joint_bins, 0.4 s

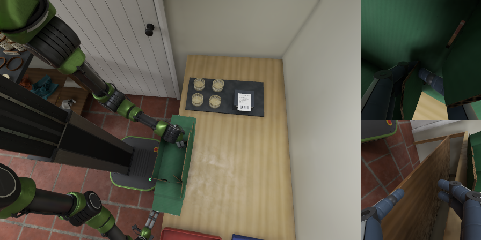R joints 48 5 50 18 -68 -131, 347 -319 729, 24 83 -50, 13 48 87, 59, tips 0 -39 145, 12 38 147, -12 38 146. L joints -21 -3 87 -23 -91 -51, 452 104 818, 23 -25 -94, -21 93 -30, 0, tips 0 3 142, 12 -11 146, -12 -9 146. Torso joints 752. Base. Camera 565 -126 1881, -13 33 -93, 99 15 -9

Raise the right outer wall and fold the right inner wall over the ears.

119 124 133 130 130 136 120 128 128 128 128 128 128 128 128 128 128 128 128 128 128 128 0 128 128 128 128 128 128 128 128 128 128 128 128 128
